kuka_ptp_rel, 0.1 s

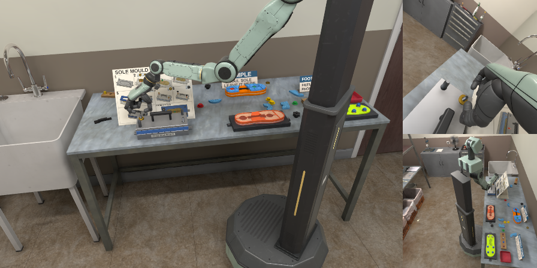R joints -18 30 63 18 -60 -30, 699 284 99, -1 1 -100, 72 70 0, 22, tips 22 27 129, 22 85 130, 8 52 89, -13 48 79. Torso joints 790. Base. Camera -354 1068 825, 53 -63 -57, -79 -62 -4

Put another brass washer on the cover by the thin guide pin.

PTP_REL {A1 0.16, A2 -0.89, A3 2.43, A4 -0.75, A5 -1.21, A6 1.44}
GRIP(22.0)
